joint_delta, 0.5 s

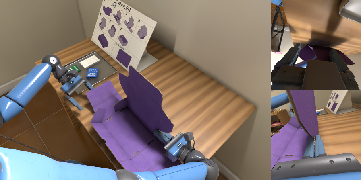R joints 20 24 45 71 -106 65, 513 -159 57, -3 98 -19, 100 3 -2, 6. L joints 23 -13 111 47 -98 84, 381 167 50, 23 -69 -68, 97 23 10, 90. Torso joints 657. Base. Camera 203 -388 774, 41 49 -77, 76 -64 0

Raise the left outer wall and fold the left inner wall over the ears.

R493491526485511511494 L377336609524807444500 B500500500
